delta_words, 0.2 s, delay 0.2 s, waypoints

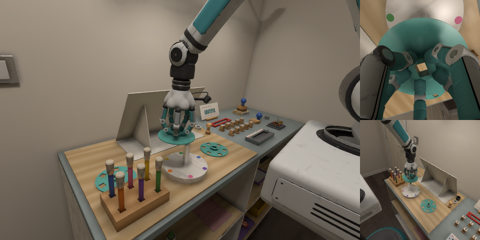R 9 253 563, -1 100 0, -64 -1 -77, 31, tips 0 -20 146, 22 -7 146, 15 22 146, -14 20 147, -20 -6 146. Base. Camera 420, 3 35 94, 100 -8 0

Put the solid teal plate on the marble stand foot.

R right 41 down 8 away 1 ccw 8 tipright 1 close 14t500526484i467513475m479470476r520468475l531512476 B501500500
